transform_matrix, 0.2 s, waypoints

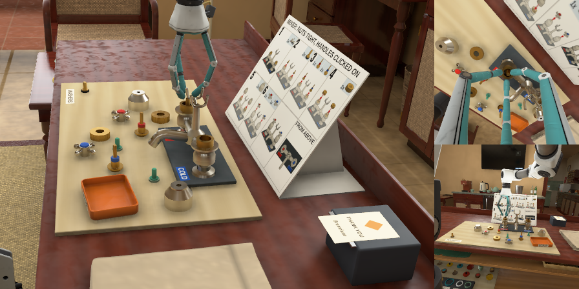R 661 -196 127, 0 0 -100, 15 -99 0, 21, tips 0 -18 199, 15 8 199, -15 9 200. Base. Camera 298 -1375 626, 31 83 -45, 94 -33 6
matrix: 0.989 0.145 0.002 0.661 0.145 -0.989 -0.001 -0.196 0.002 0.001 -1.000 0.127; gripper: 0.021; thumb: 0.000 -0.018 0.199; index: 0.015 0.008 0.199; middle: -0.015 0.009 0.200
base: 0.000 0.000 0.000

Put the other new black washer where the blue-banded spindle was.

matrix: 1.000 -0.029 0.001 0.640 -0.029 -1.000 0.000 -0.156 0.001 0.000 -1.000 0.135; gripper: 0.022; thumb: 0.000 -0.017 0.199
